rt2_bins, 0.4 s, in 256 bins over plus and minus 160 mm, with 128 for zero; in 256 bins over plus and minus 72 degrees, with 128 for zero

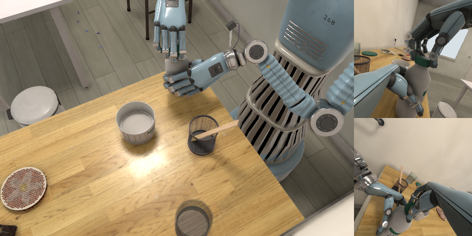R 490 -188 176, 0 0 -100, 65 76 0, 35, tips 16 65 127, 26 115 127, 6 117 128, -11 107 123, -28 109 106. L 489 -186 73, 7 -81 -58, -100 -9 0, 73, tips 16 -41 128, 25 -129 128, 6 -132 127, -11 -129 122, -27 -128 106. Camera 892 275 806, -34 -39 -86, -76 65 1

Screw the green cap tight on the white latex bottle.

0 127 130 128 128 129 85 209 128 129 128 128 128 128 128 128 128 128 128 128 128 128 128 128 128 128 128 128 128 119 128 128 128 128 128 128 128 128 128 128 128 128 128 128 128
